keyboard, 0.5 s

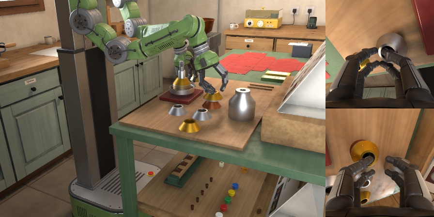R 200 387 1143, 38 91 -14, 86 -41 -30, 27, tips 18 -22 146, 18 21 147, -18 20 147, -18 -20 146. L 116 444 1451, 26 95 16, -82 31 -49, 3, tips 19 7 147, 18 -12 147, -18 -7 147, -18 7 147. Base. Camera 481, -1 38 93, 100 3 0

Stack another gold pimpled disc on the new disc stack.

R> a48 r3 s80 i2 e8 j3 x1 L> d46 r40 s79 e7 l2 x3 thumb 0 -13 -6 index 0 16 -7 middle 0 14 -8 ring 0 -13 -8
